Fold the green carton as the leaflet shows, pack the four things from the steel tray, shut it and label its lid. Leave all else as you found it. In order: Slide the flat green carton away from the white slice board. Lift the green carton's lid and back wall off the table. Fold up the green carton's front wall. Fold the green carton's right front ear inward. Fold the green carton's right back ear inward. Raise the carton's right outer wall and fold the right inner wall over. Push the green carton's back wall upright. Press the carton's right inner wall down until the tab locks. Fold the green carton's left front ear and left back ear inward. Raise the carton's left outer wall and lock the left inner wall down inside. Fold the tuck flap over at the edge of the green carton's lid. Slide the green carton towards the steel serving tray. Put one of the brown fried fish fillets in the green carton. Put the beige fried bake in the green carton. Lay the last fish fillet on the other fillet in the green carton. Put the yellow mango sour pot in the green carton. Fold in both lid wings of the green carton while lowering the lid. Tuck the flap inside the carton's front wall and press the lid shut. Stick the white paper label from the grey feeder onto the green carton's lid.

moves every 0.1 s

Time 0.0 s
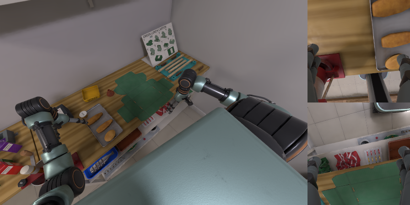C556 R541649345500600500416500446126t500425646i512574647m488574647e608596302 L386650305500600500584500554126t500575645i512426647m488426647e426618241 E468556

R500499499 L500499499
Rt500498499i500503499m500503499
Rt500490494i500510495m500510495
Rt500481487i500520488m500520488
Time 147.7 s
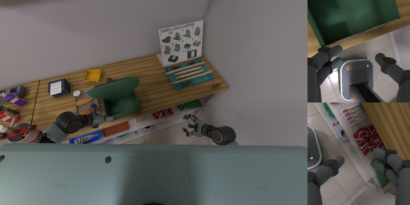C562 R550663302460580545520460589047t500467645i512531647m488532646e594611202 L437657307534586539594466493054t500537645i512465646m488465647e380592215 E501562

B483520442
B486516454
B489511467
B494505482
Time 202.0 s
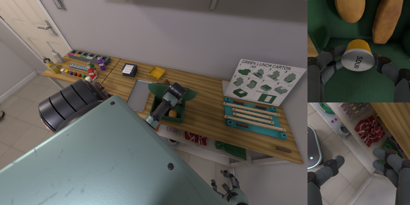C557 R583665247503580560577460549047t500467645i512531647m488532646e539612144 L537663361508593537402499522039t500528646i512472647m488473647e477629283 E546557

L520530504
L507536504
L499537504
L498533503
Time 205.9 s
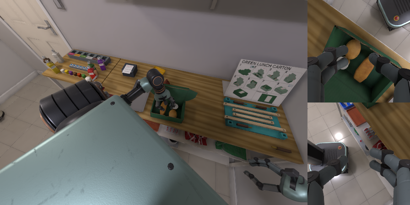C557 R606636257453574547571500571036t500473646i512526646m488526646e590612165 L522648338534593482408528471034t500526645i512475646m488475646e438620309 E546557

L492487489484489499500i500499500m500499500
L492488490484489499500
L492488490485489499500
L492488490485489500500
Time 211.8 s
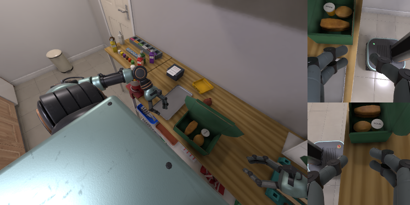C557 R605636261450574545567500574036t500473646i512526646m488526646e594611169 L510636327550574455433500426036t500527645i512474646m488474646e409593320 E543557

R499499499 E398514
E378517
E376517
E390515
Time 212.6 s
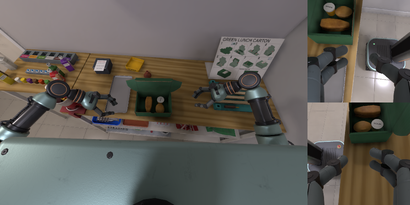C563 R561634324433574501501500600036t500473646i512526646m488526646e614610247 L446634310567574499499500400036t500527645i512474646m488474646e375591238 E501563

hold
hold
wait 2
R494498520501500500500 L492493520501501500500
R488496540501499500500 L486488540
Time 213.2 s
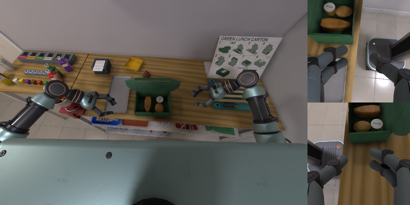C563 R559634327433574501500499600036t500473646i512526646m488526646e610612252 L444633313567575500499501400036t500527645i512474646m488474646e376594240 E501563

R490492552501499500500 L488489553501502500500
R496489552501498500500 L496493555501502500500
R494490548502498500500 L506495554502502500500
R485493540502498500500 L512496552
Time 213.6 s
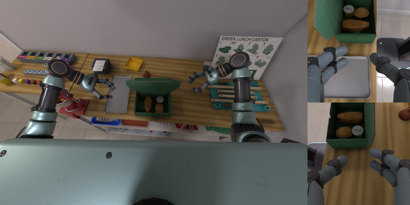C563 R556630348433574500498498600036t500473646i512526646m488526646e594614273 L442630335567574499496502400036t500527645i512474646m488474646e395610259 E501563

R475502524 L515497551502502501500
R466511509501500499500 L517499548
R463516500 L525505531
R466514498 L533512512
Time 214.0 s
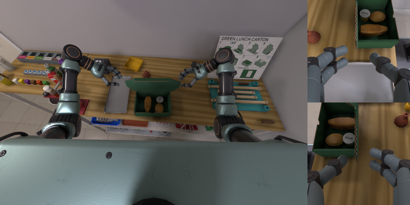C563 R543634355433574500496497600036t500473646i512526646m488526646e579616279 L449631354567574498494503400036t500527645i512474646m488474646e414612279 E501563

R479508497 L537516500501500500500
L536515497
L524509498
L510503499
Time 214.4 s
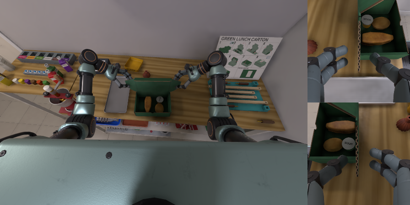C563 R537637355433574500497497600036t500473646i512526646m488526646e574618279 L463637355567574499494504400036t500527645i512474646m488474646e425616279 E501563

hold
R499499499
hold
hold
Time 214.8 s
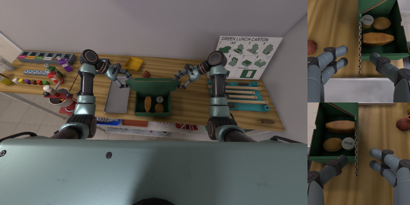C563 R537637355433574500497497600036t500473646i512526646m488526646e575617278 L463637355567574499494504400036t500527645i512474646m488474646e426617279 E501563

Rt500505500i500495500m500496500 Lt500495500i500505500m500505500
L500499499500499500500
Rt500505500 Lt500495500
Rt500505500i500495500m500496500 Lt500495500i500505500m500505500
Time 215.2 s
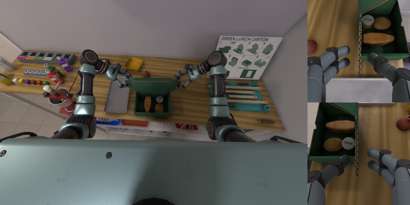C563 R537637354433574500497497600028t500477646i512522646m488523646e575618278 L463637355567574499495504400028t500523645i512478646m488478646e425617279 E501563

R500499499500501500500t500505500i500496500m500496500 L500499499t500495500i500504500m500504500
Rt500505500i500496500 L500499499500499500500t500495500i500504500m500504500
Rt500505500i500495500m500496500 Lt500495500i500505500m500505500
R500499499500501500500t500505500m500496500 L500499499499498500500t500495500
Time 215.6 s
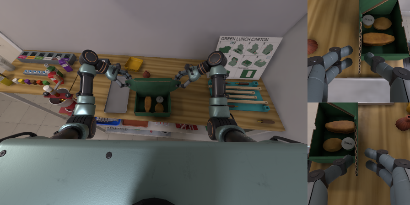C563 R537637355433574501498497600018t500483646i512517646m488519646e575618278 L463637355567574500496504400018t500517645i512483646m488482646e425617279 E501563

R500499497499505500500t500505500i500495500 L500499497498495501500t500495500i500505500m500505500
R500499494497510499500t500505500i500495500m500496500 L500499494497490501500t500495500i500505500m500505500
R499499491496513499500t500505500i500495500m500496500 L501499491496487501500t500495500i500505500m500505500
R498498491496514499500t500505500i500495500 L501499491496486501500t500495500i500505500m500505500
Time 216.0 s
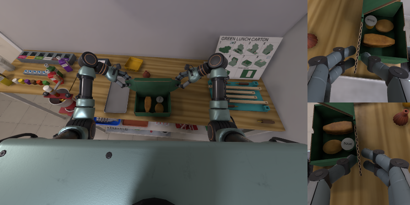C563 R537637353434575506510501599007t500489646i512512647m488514646e575620274 L463637353566575505508500400006t500511645i512488646m488488647e425619274 E501563

R498499491496514499500t500505500i500495500m500496500 L501499492496485501500t500495500i500505500m500501500
R498500492496515500500t500505500i500495500m500496500 L502499492496485501500t500496500i500505500m500499500
R498500493496515501500t500503500i500495500m500501500 L502499492496485500500t500501500i500505500
R497499493497515501500t500505497i500497498m500496498 L503500492497486499500t500497498i500502499m500506498
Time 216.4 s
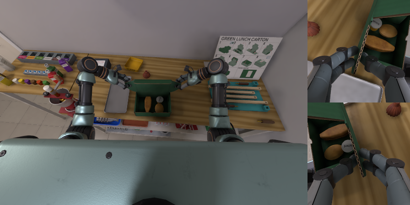C563 R537637350437576516531506595001t500493646i512508647m488513647e575623268 L463637351563576515530494405001t500508646i512492647m488486647e424621268 E501563

R496500492497514501500t500511494i500493496m500490496 L504500492497486499500t500491496i500506497m500512496
R495500492497515502500t500515491i500490494m500485494 L504500492497485499500t500485493i500509495m500516494
R495499492497515502500 L505499492497485498500t500485492i500510495
R494499493497515503500t500513493m500485494 L506499492497485497500m500516494
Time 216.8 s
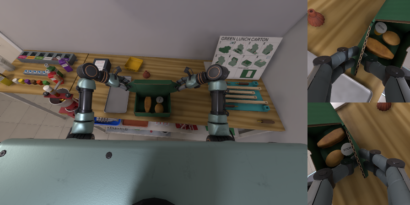C563 R536637348440576526551511585000t500495644i512507646m488514646e573625260 L464637348559576525549490414000t500506645i512493646m488488647e424624261 E501563

R493499493497515504500 L507499493497484496500
R493500494497515504500t500512494 L507500493497485496500t500487493
R492500494497515505500 L508500494497485495500i500511495m500515494
R492500494498515505500 L508500494497485494500
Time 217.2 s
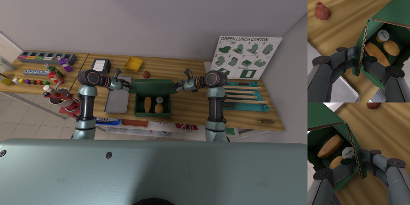C563 R534637346444575535568517572000t500495644i512508646m488513646e569627254 L466637346556575535567483427000t500506644i512492646m488489646e427626254 E501563

R491500495498515506500 L508500495497485494500
R492501496498514506500i500488495m500488496 L508501495498485494500
R492501497498514507500 L509501496498485494500
R492501497498515507500 L509501496498485493500
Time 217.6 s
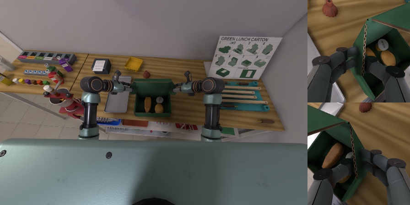C563 R532637345446571545580525555000t500495645i512508646m488511645e563629247 L469637345553572545580475445000t500506645i512492646m488490646e432628247 E501563

R491501497498515507500 L509501497498486492500m500512496
R491502497499514508500 L508501497498486492500
R491502498500512508500 L508502498499487492500
R492502499501509507500t500514492m500491497 L509502498501490493500
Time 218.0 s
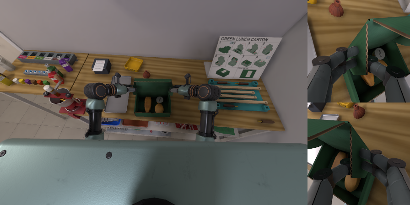C563 R529637344450567555586535537000t500493645i512508646m488511645e555629239 L471637344550568554586466463000t500508645i512492646m488490646e439629240 E501563

R491502499504505505500 L509502499504494495500
R491503499507501503500 L509503498508498497500
R493507492513499502500 L508507492513501499500
R494511484517498501500 L506511484517502499500
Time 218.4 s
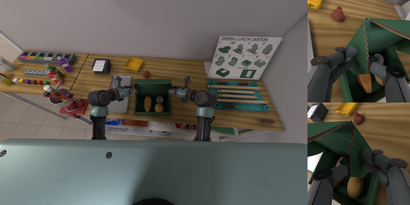C563 R527638343450559564587534536001t500493645i512510646m488511645e550628230 L473638343548560564588467465001t500508646i512490646m488490646e445628230 E501563

R495515479520498501500 L505515480520502498500t500484492m500511496
R495517480520498501500 L505517480520502498500
R495520482519498501500 L505520482519502498500
R495522484518499500500 L505522484519503498500
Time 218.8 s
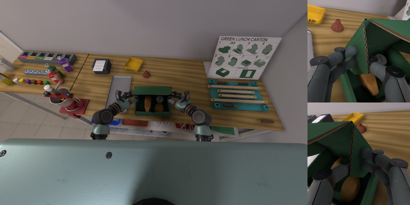C563 R527643336451538578587522544001t500493645i512511646m488511645e550623211 L473643336548539578587478457001t500507646i512489646m488489646e446623211 E501563

R496523486516498500500 L503523487517503499500
R496522489515498500500 L503522489514502499500
R498523491514497500500 L503523491513502500500
R500525492512497499500 L501525492513503501500
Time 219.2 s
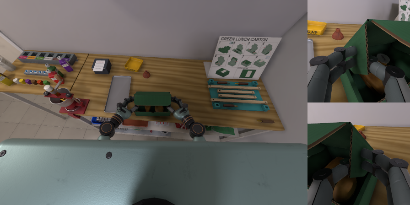C563 R527650331452519585588511547001t500493645i512511646m488511645e552620204 L473650331548519585588489453001t500507645i512490646m488489646e445620204 E501563

R501526493512497499500 L498527493512503501500
R502521496508498499500 L498520496508502501500
L499513499i500512496m500512495
Rt500517491m500493498
